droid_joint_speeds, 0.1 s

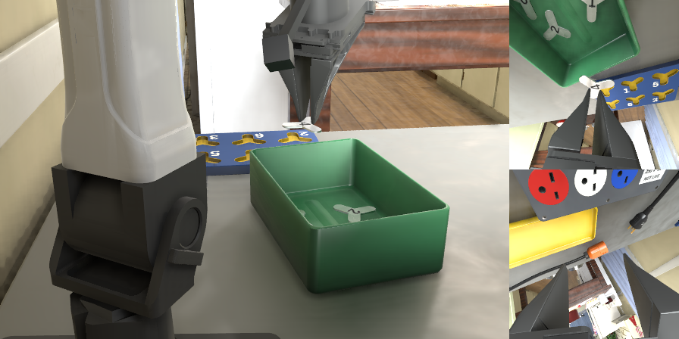R joints -29 -11 120 53 52 -36, 322 -349 114, 50 43 -75, -30 90 31, 75. L joints 28 2 109 52 92 0, 336 162 91, 28 -10 -95, 46 89 4, 11. Camera -246 215 267, 93 0 -38, 0 -100 -1

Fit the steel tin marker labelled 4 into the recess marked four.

[0.00, 0.00, 0.00, 0.00, 0.00, 0.00, 0.00, -0.20, 0.55, -0.40, -0.38, 0.32, 1.00, 0.99]
